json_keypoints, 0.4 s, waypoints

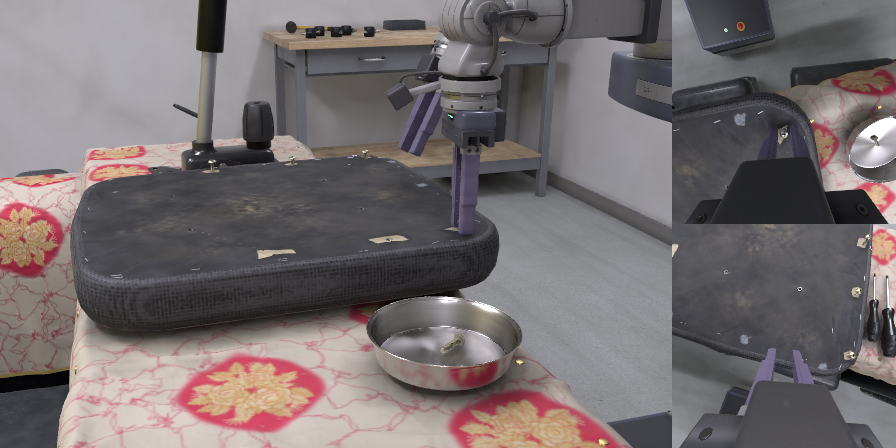R 596 -54 112, 46 10 -88, 21 -98 0, 22. L 638 227 84, 0 0 -100, 12 99 0, 17. Camera 1019 1029 378, -25 -91 -32, -96 27 -1
{"right": {"points": [540.7, -66.2, 218.0, 591.6, -33.6, 112.2, 600.4, -75.0, 112.2]}, "left": {"points": [637.1, 227.0, 204.0, 639.9, 245.9, 84.1, 635.4, 209.0, 83.9]}}

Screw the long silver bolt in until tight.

{"left": {"points": [638.1, 227.6, 204.0, 640.3, 242.2, 84.0, 636.0, 213.3, 84.0]}}
